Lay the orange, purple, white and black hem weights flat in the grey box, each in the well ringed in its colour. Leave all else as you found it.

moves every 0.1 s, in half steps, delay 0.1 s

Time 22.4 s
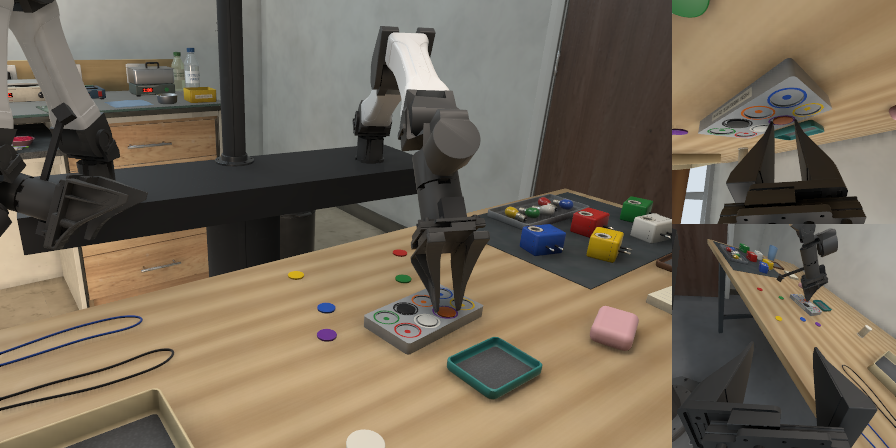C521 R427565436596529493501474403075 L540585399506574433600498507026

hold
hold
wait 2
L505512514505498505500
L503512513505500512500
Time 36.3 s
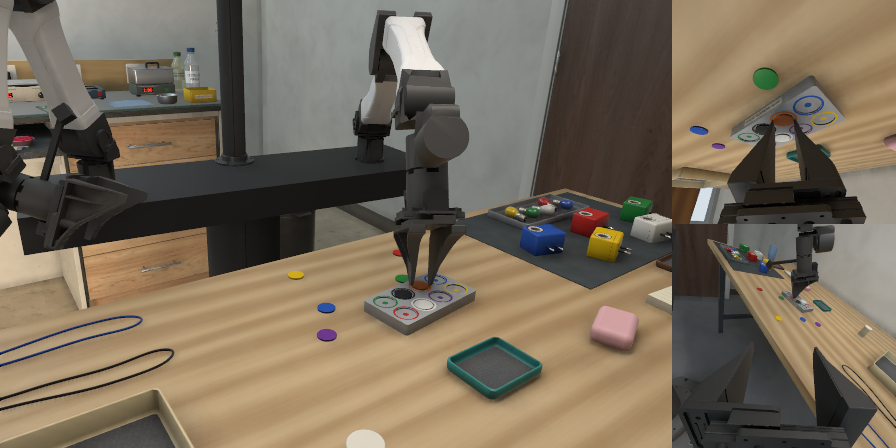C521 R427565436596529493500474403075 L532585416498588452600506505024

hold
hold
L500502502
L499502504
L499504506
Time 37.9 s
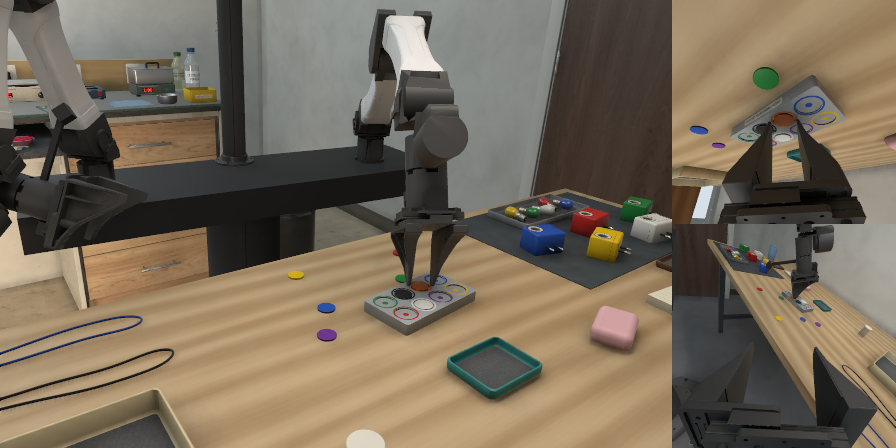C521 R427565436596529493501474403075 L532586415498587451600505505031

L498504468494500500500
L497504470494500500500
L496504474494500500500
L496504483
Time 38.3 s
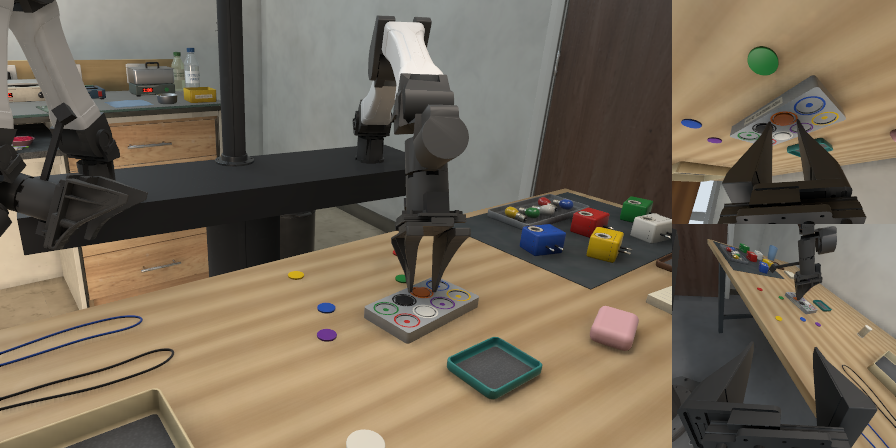C521 R427565436596529493501474403075 L532586410498585447600505505031

L499504489498500500500
hold
L498506500
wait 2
R513500491492492506461 L498490508
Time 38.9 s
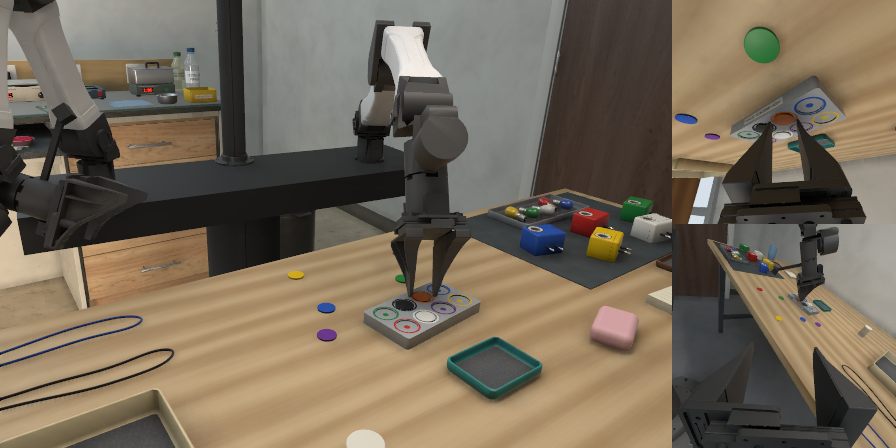C521 R427565436596529493501474403075 L532585407498583445600505504031

R528500480482480514500 L499476514502498500500
R552504464467462525500 L500466525
R570506451454448534500 L502462532502498500500
R583508440443440539500 L502462540
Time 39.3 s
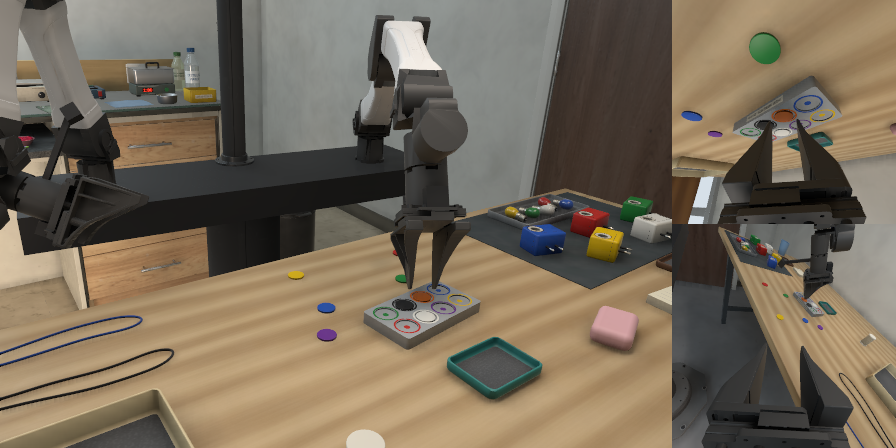C521 R432565433593536501514465407036 L532582410499584446600505505031

R587512439440438541500 L504460542500496500500
R591516440439440538500 L504460550500496500500
R593518443438440534500 L505460561502496500500
R594520445436442532500 L506460574502496500500
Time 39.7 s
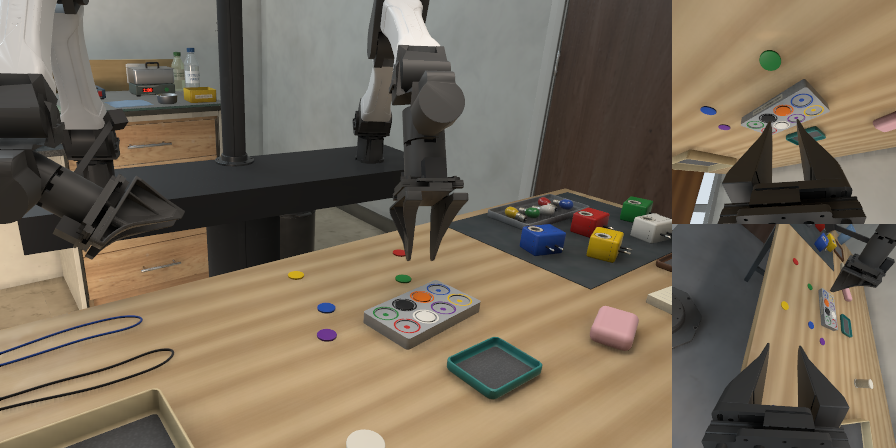C521 R448567421578561515556444439036 L533575418499584446600505507031

R592522447435442529500 L508458582502494500500
R589524448435444529500 L507458595502494500500
R587524450434446527500 L507460603502494500500
R584526451435448523500 L509466612502494500500
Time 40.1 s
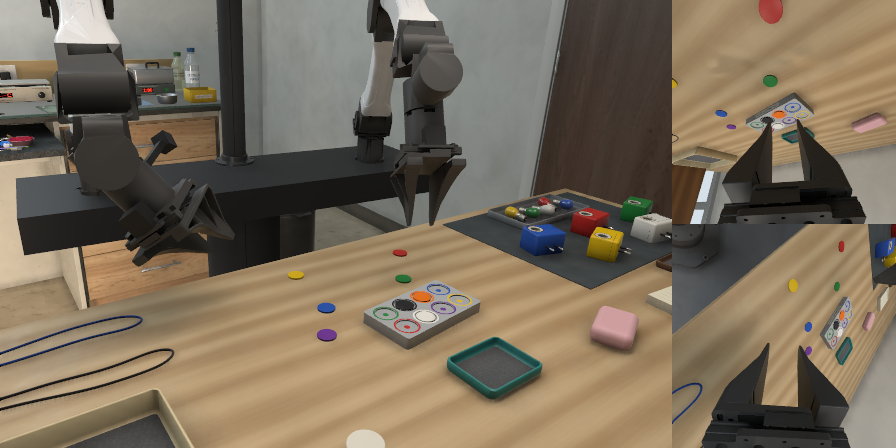C521 R466571409559580509581442490036 L534567433501585448599505510031

R581528456437452521500 L511472612502494500500
R580532454435456519500 L512476616504494501500
R575534455435458515500 L513480614504494501500
R573534454434460510500 L510484618504494501500
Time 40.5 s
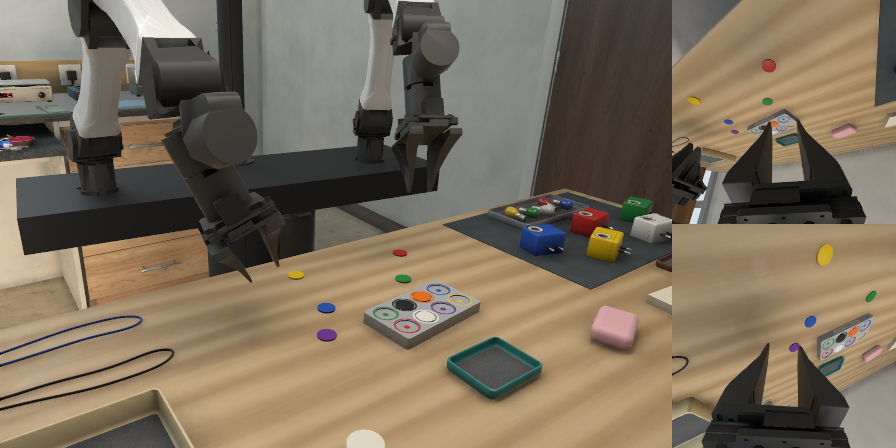C521 R482576400547588489583460538036 L536561454502586450599505514031

R570532458434464508500 L509488620
R563528462441470504500 L510494618502496500500
R550522471452476502500 L510498610504496501500
R536516480465484501500 L509500587504496501500
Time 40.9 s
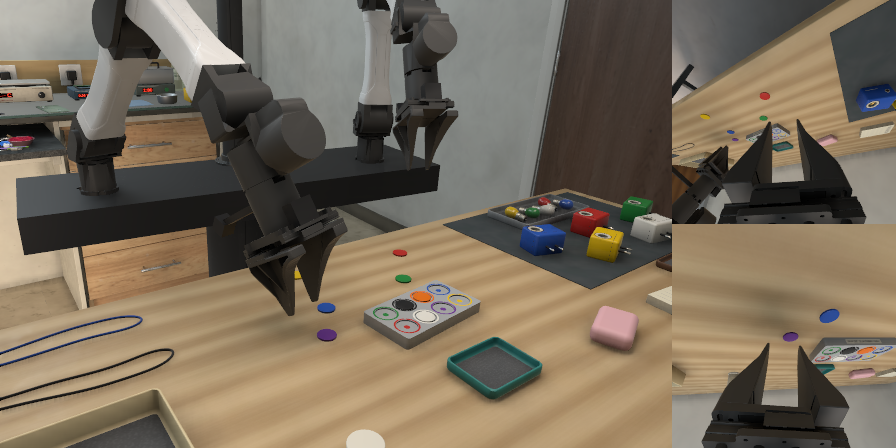C521 R496582391548579462571490570036 L539559479504587452598505517031

R522510487477490500500 L506500559
R510506494488494499500 L503500530500498500500
hold
L499500504
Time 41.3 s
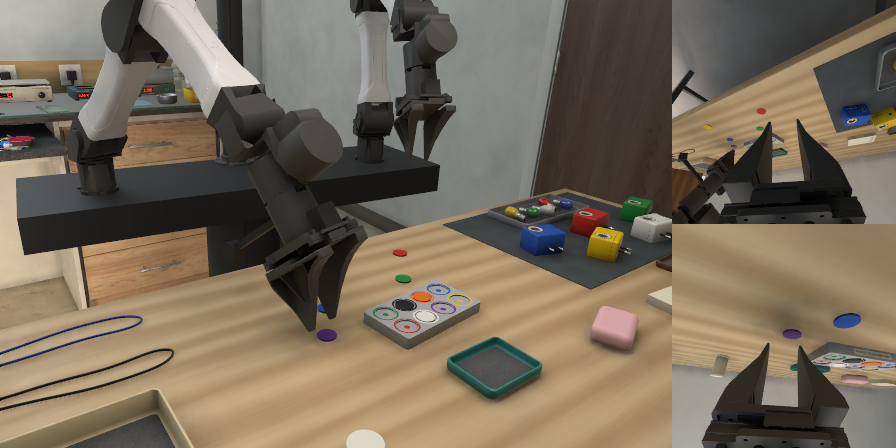C521 R500584389551573455567500575036 L540559489505588453598505519031

hold
R500500498
R502504500
R504508501499502498500
R506512501499504496500
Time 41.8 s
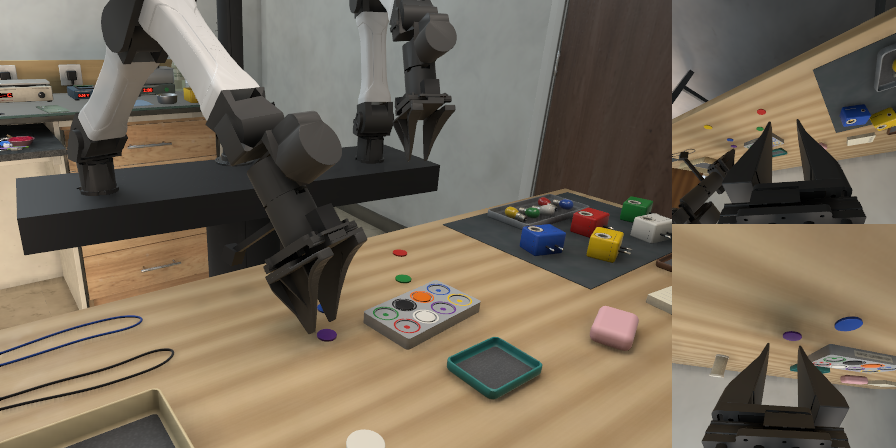C521 R500585389551573454566501575036 L540559489505588453598505519031

R509514504498504493500
R511516507498504493500
R507516504500502494500
R503512503
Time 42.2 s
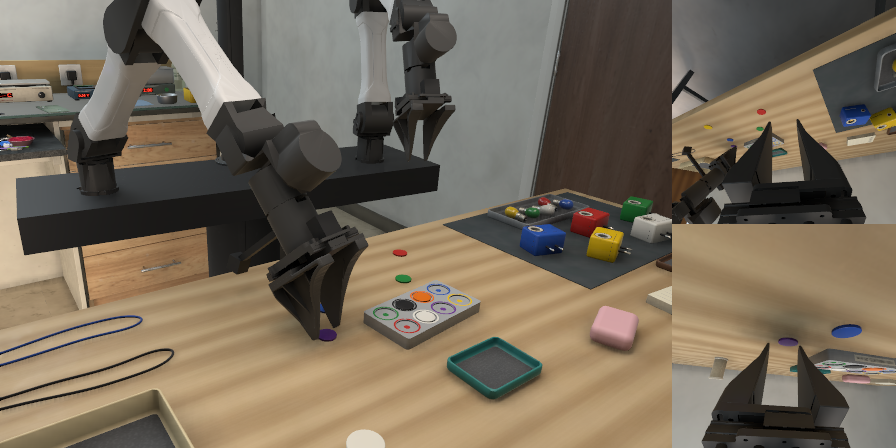C521 R502587390553570452568499573036 L540559489505588453598505519031

R503508503
R500506500
R500506500500500500486
hold
hold
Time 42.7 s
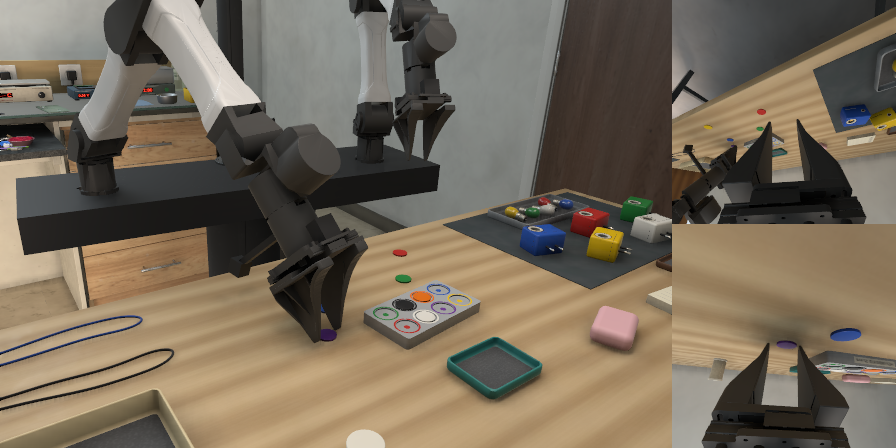C521 R502588390554570453568498574024 L540559489505588453598505519031

hold
hold
R498506500500502500497
hold
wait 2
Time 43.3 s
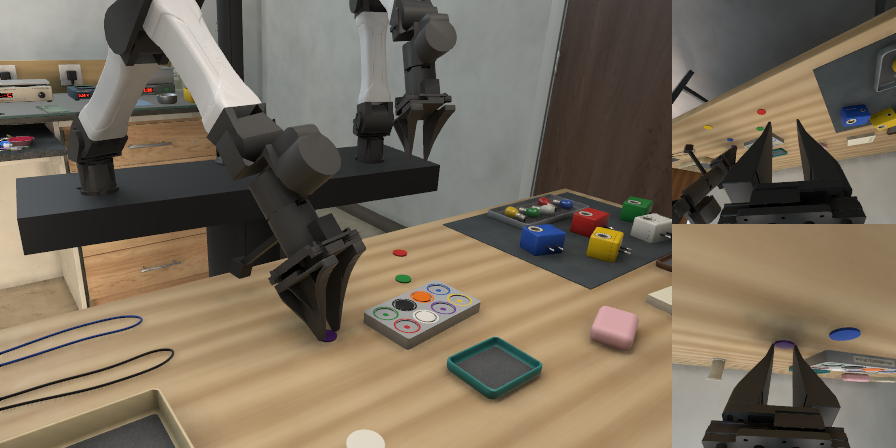C521 R502588390554569452568498573024 L540559489505588453598505519031

R503494503500498502500
R513480507500496500500
R534464513499494498500
R559452521497490495500
R578456528495488495500
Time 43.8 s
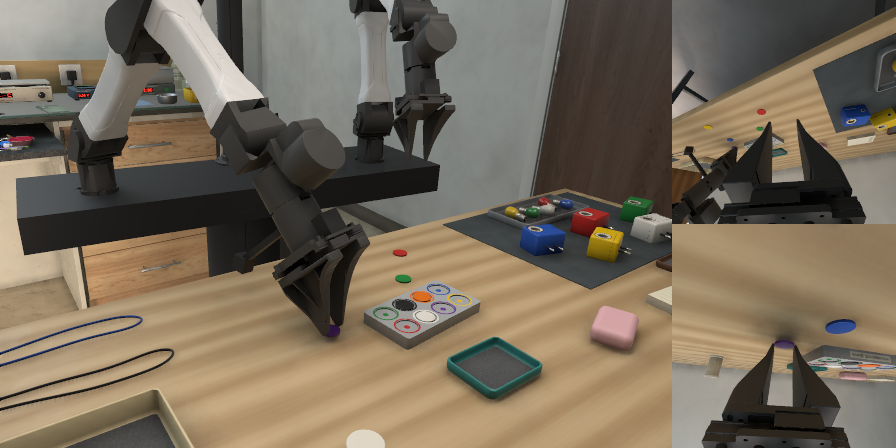C521 R505585391555569453566498575024 L540559489505588453598505519031

R587470532495486495500
R581486531497488495500
R573492529499490498500
R564498524499492498500
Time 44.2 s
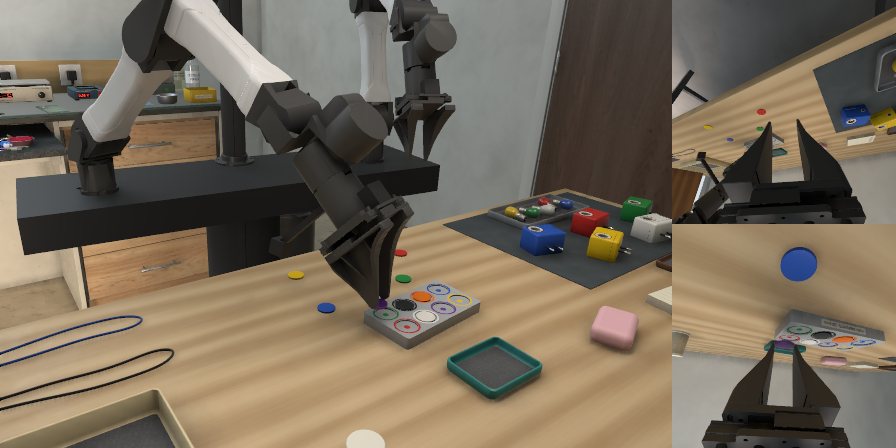C521 R520578396561566456560498580024 L540559489505588453598505519031

R557500520499492498500
R547502518499494498500
R538504514499494498500
R533504510
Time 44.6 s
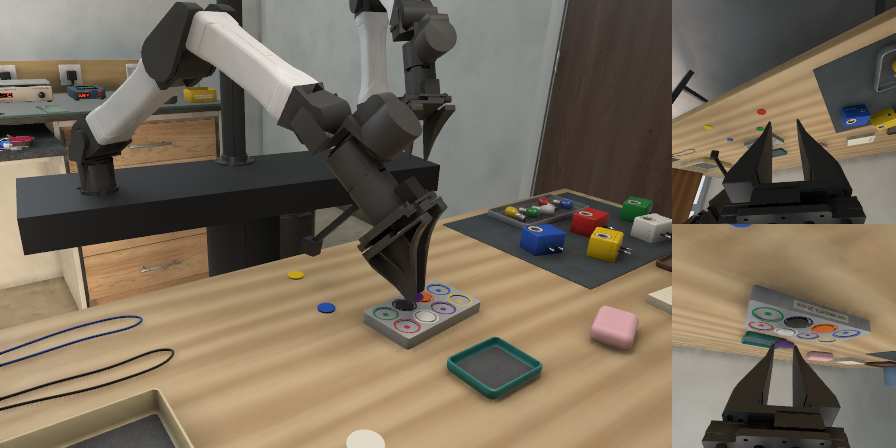C521 R531578400565564459556497583024 L540559489505588453598505519031

R531506510498496500500
R529506509498496500500
R524506510500496500500
R520506509500496500500
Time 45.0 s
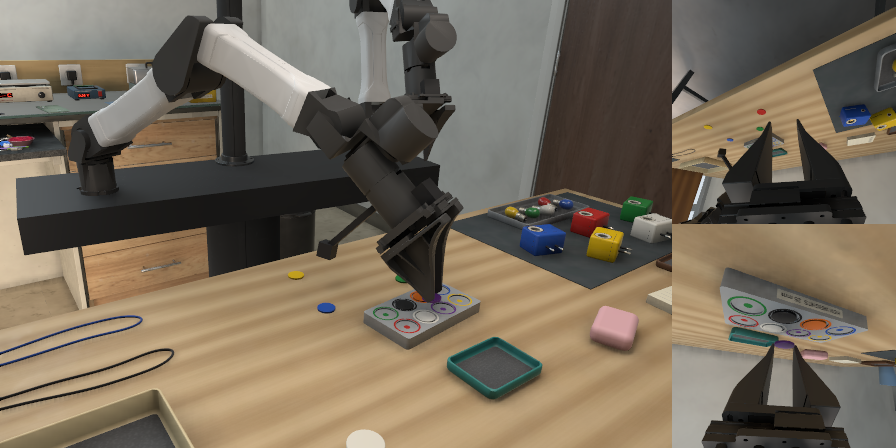C521 R537578402567563460553498585024 L540559489505588453598505519031

R519508507
R511506505500498500500
hold
hold
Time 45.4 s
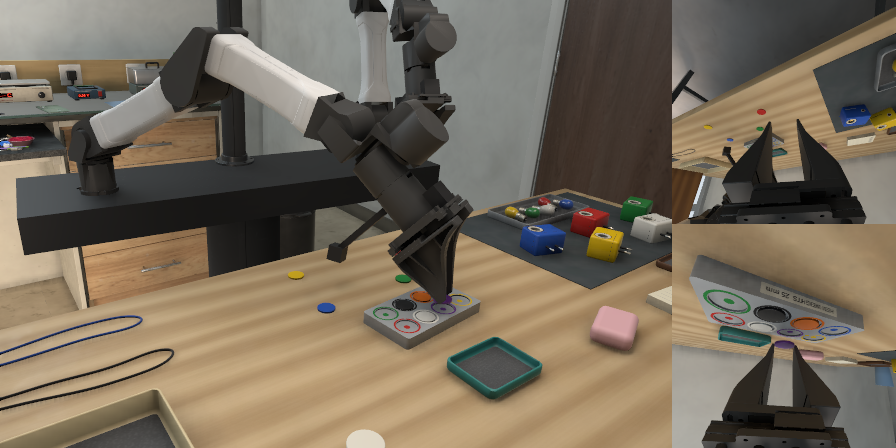C521 R541579403568562461552498586024 L540559489505588453598505519031

R501512504
R502518507500498498500
R504518507
R505514505
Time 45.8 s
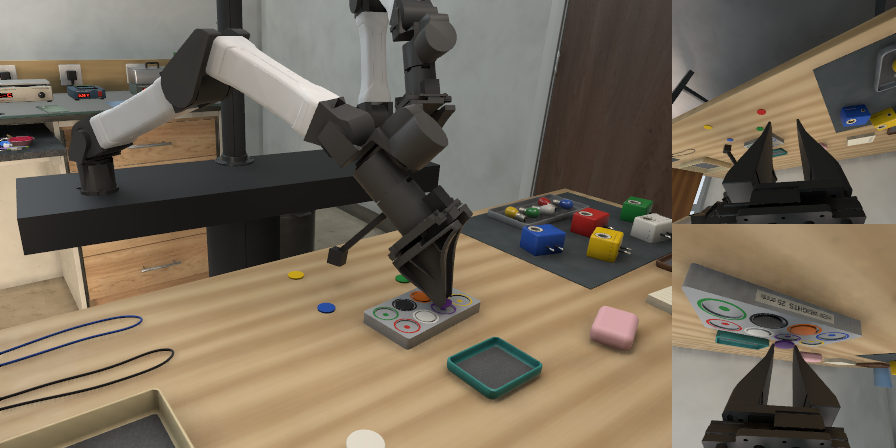C521 R541581404568562461551497586024 L540559489505588453598505519031

R505508503
R501508502
hold
R500506502502500500500
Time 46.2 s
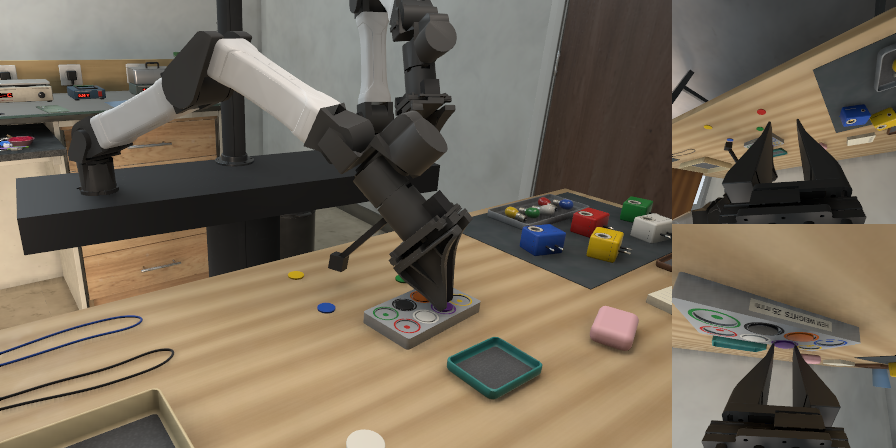C521 R542582404569561461551497586024 L540559489505588453598505519031

hold
hold
R499504504501500502507
hold
hold
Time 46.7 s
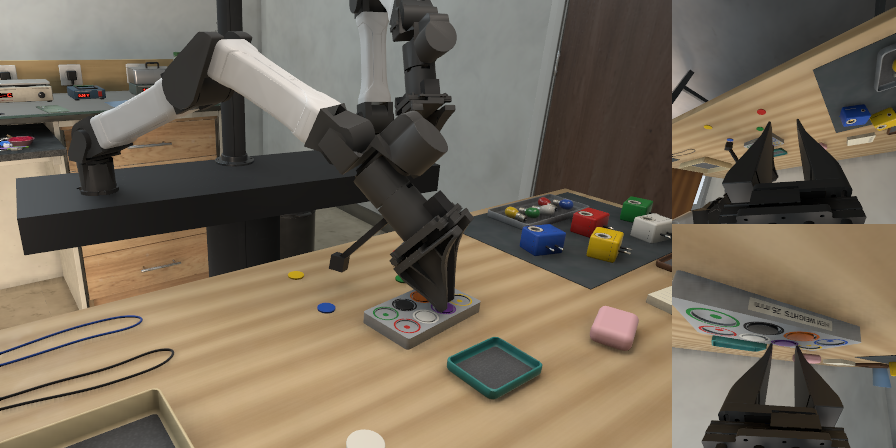C521 R542583404569561461551497586031 L540559489505588453598505519031

R498504501502500500500
R498502501
R495494505
R488482505503500505500
R482466508503500505500
R475458508503500505500
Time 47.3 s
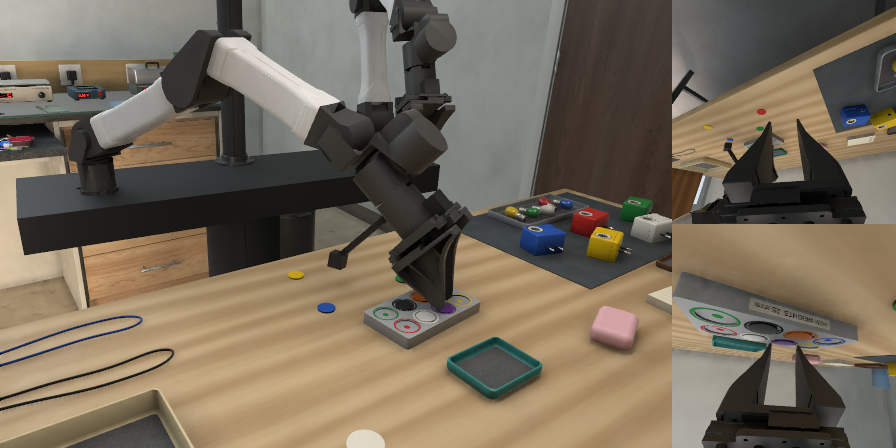C521 R541581404568562462551497586031 L540559489505588453598505519031

R473456508503500505500
R471460507503500505500
R469464507503500505500
R468466506503500505500
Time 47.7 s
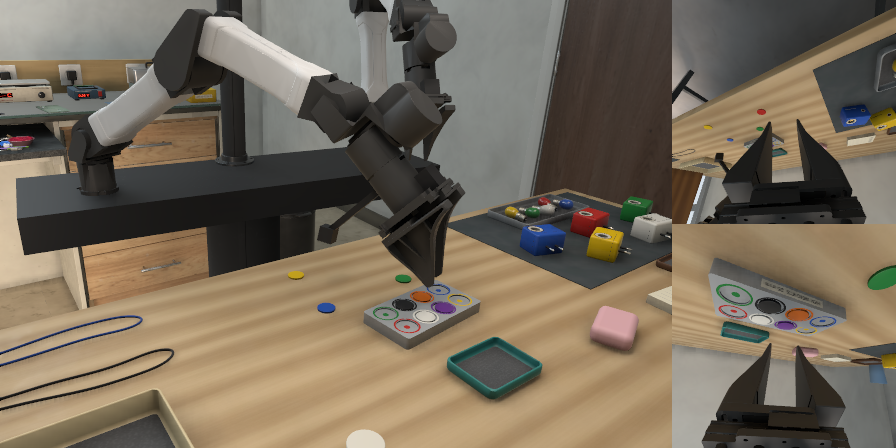C521 R536574406566565463551497586031 L540559489505588453598505519031

R466468506503500505500
R464470505503500505500
R459472508503500505500
R454472509503500505500
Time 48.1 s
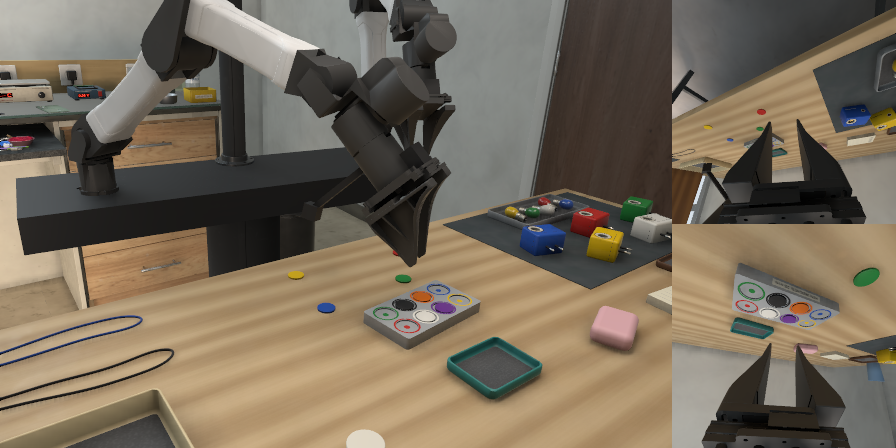C521 R530568407564568464551497586031 L540559489505588453598505519031

R450470512503500505500
R448470512505498505500
R443472515504498507500
R438476516504500507500
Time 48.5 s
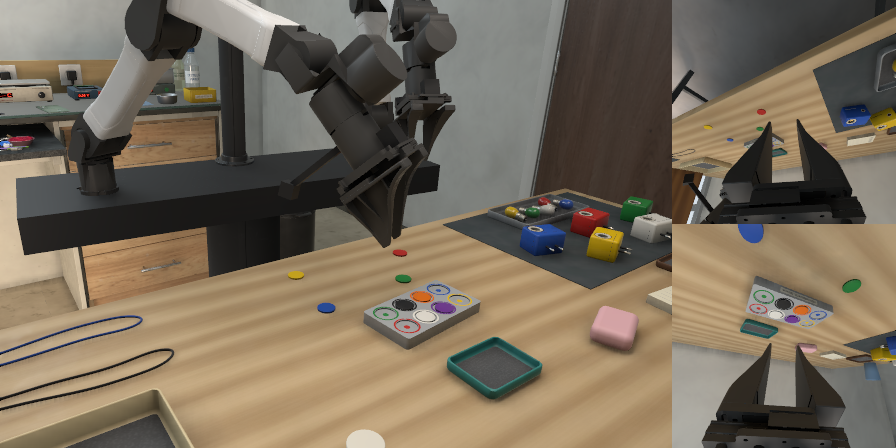C521 R521562409562571466551496586031 L540559489505588453598505519031

R432480516504500507500
R430482518504500507500
R441488514502500507500
R458494510503500505500
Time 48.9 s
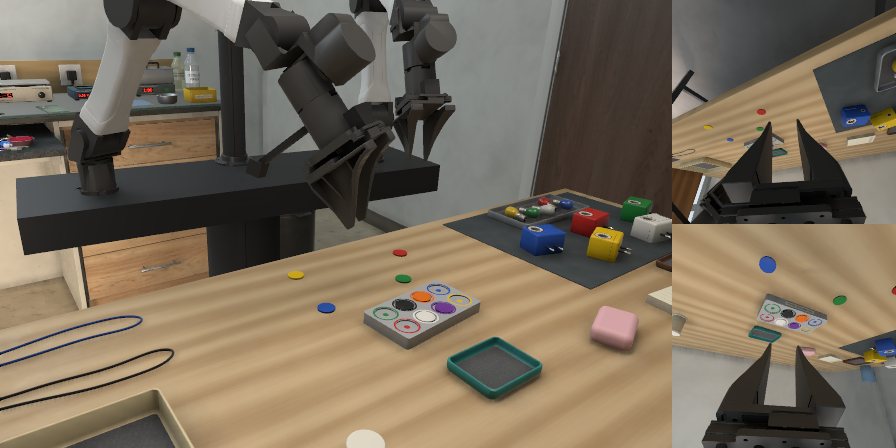C521 R508558412558575468552497586031 L540559489505588453598505519031

R478498505
hold
hold
hold
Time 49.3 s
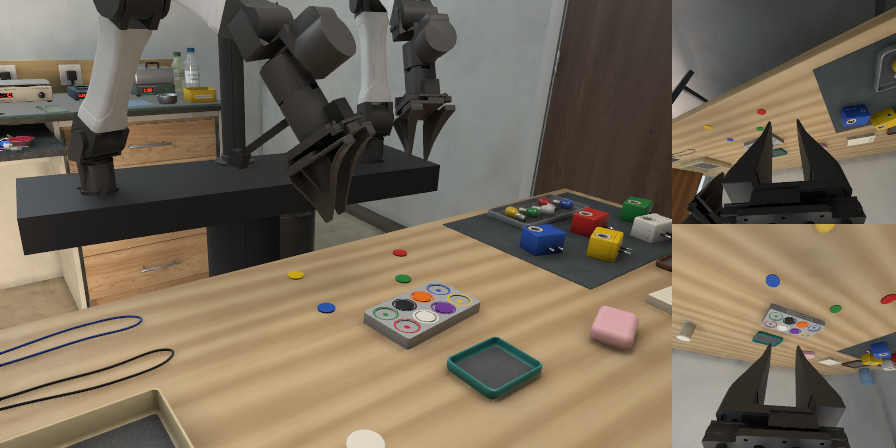C521 R503557413557576469552496585031 L540559489505588453598505519031

hold
hold
hold
hold
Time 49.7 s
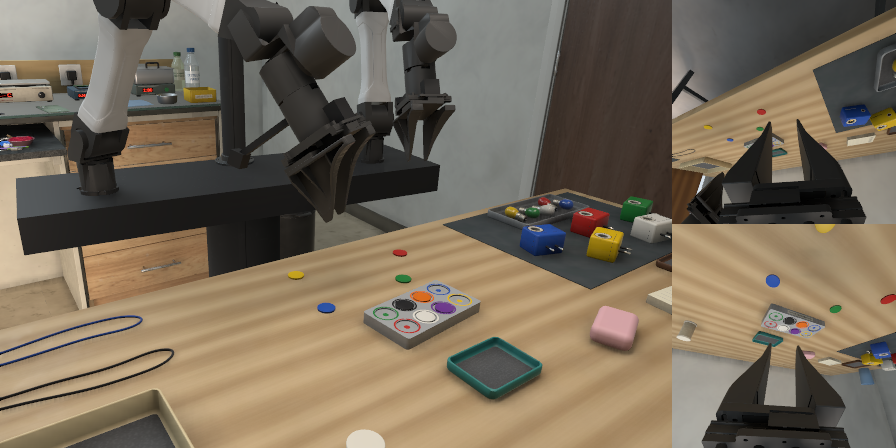C521 R503557413557576469552496585031 L540559489505588453598505519031

hold
hold
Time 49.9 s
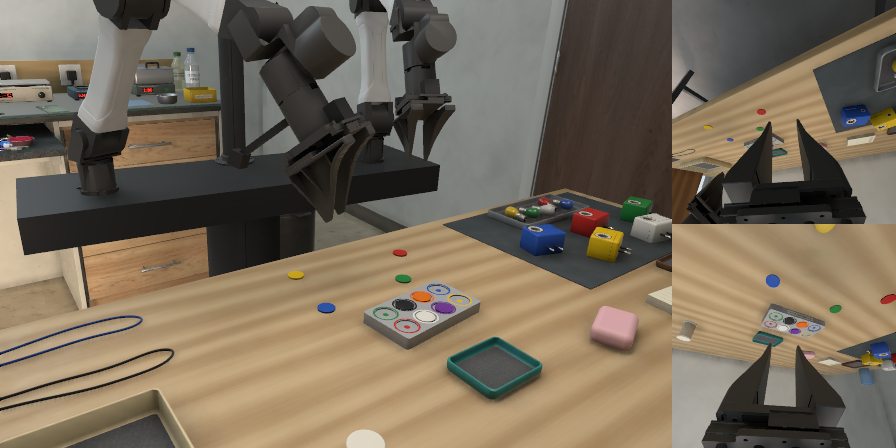C521 R503557413557576469552496585031 L540559489505588453598505519031

hold
hold
hold
hold
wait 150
done
